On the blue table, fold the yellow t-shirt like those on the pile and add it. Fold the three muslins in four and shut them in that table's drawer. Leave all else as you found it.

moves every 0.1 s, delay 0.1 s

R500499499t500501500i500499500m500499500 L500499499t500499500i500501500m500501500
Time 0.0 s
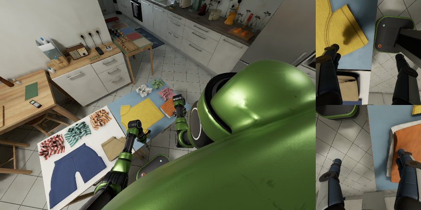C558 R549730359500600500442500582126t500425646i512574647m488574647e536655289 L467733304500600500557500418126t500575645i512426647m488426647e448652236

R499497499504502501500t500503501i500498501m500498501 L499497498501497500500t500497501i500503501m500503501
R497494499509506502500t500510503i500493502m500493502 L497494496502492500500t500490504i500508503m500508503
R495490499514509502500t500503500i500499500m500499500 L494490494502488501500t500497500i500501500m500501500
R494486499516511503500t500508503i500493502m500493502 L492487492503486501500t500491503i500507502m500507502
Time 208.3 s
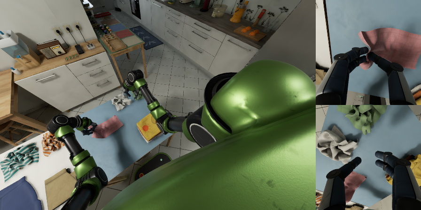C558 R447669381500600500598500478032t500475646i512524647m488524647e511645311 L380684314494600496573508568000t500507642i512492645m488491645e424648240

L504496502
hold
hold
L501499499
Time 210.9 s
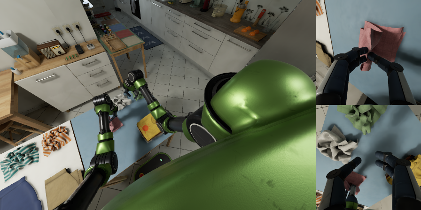C558 R447669381500600500598500478032t500475646i512524647m488524647e511645311 L406687335462587469566549557000t500507642i512492645m488491645e435643258

L513519509497502504500
L512518508496502504500
L510516506496501504500
L509513505497501503500
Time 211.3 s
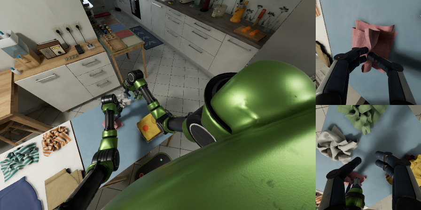C558 R447669381500600500598500478032t500475646i512524647m488524647e511645311 L410693338457584466565555553000t500507642i512492645m488492645e437641261

L506507503498501502500
hold
hold
L500500499
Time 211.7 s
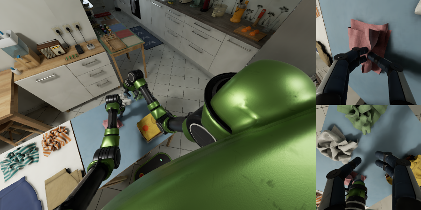C558 R447669381500600500598500478032t500475646i512524647m488524647e511645311 L412696339455582464564558551000t500507642i512492645m488492645e439639264

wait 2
L500502500501500499500t500488494i500511495m500511495
L501504501501500498500t500483491i500515493m500515493
L502506501502500498500i500516493
L503506502502500498500t500485492i500514493m500513494
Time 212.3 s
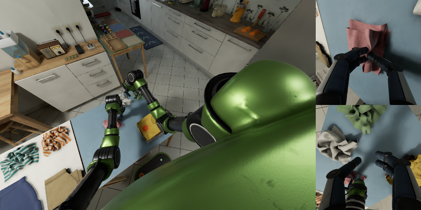C558 R447669381500600500598500478032t500475646i512524647m488524647e511645311 L412697340456583465565556551000t500505642i512493645m488493644e438639264

L503504502503500496500t500489494i500511495m500509496
L504502502504500494500t500491496i500510496m500507497
L504500502506500493500t500495498i500506498m500504499
L505500502506500493500t500504502i500498500m500497501
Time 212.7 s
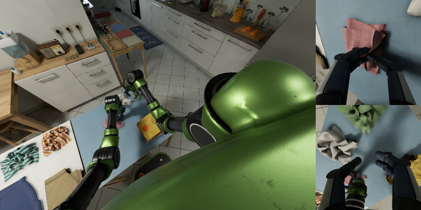C558 R447669381500600500598500478032t500475646i512524647m488524647e511645311 L413698341460586468567552553000t500505642i512493645m488494644e438639264

L505500503506500493500t500510503i500493501m500492502
L506499504506500493500t500512503i500491501m500490502
L508499505506500493500
L509499505506500493500t500505501i500495501m500495501
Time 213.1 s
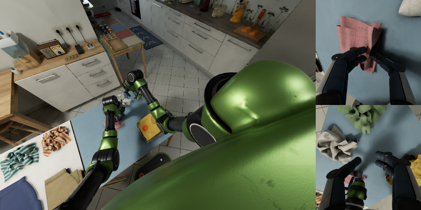C558 R447669381500600500598500478032t500475646i512524647m488524647e511645311 L415699342467591474571542556011t500515645i512486646m488487646e437641262

L511499506506500493500
L511499507506500493500t500502500i500498500m500498500
L512499507506500493500m500498500
L511499507505500493500t500502500i500498500m500498500
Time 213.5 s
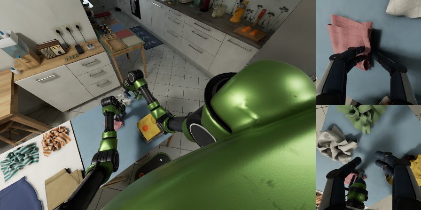C558 R447669381500600500598500478032t500475646i512524647m488524647e511645311 L419699345474595480574533559018t500518645i512483646m488483647e437641260

L509499506506500493500
L506498505506499492500t500502500i500498500m500498500
L502494503506497493500
L498487502506494493500t500502500i500498500m500498500
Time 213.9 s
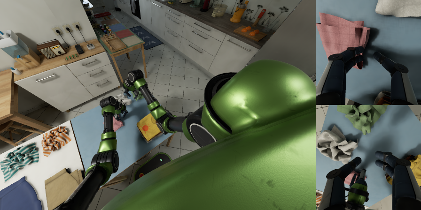C558 R447669381500600500598500478032t500475646i512524647m488524647e511645311 L422698347482597486576523561022t500520645i512481646m488481647e436642259

L495477501507492493500
L493469501507491493500t500502500i500498500m500498500
L492463500507491493500
L492461501506491494500t500502500i500498500m500498500
